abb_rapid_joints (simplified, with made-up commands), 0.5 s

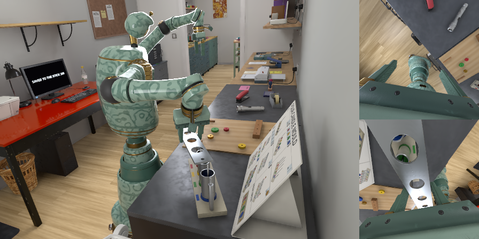R joints 93 117 -83 84 159 -131 110, 183 -634 188, 1 37 -93, -100 4 1, 56. L joints 135 24 -102 86 164 -120 101, 474 110 368, 0 0 -100, 0 -100 0, 110. Torso joints 314. Base. Camera -3 -1360 569, 19 90 -38, 97 -24 -8
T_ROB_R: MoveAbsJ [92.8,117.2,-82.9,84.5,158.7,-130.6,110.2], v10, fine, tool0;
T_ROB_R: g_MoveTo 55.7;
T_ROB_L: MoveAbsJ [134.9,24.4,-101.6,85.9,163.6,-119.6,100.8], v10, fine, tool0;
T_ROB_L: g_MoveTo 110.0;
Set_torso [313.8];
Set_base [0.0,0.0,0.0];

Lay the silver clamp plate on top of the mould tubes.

T_ROB_R: MoveAbsJ [95.9,117.3,-86.5,79.7,155.5,-127.6,110.6], v60, fine, tool0;
T_ROB_R: g_MoveTo 45.6;
T_ROB_L: MoveAbsJ [135.0,24.4,-101.7,85.9,163.7,-119.7,100.8], v10, fine, tool0;
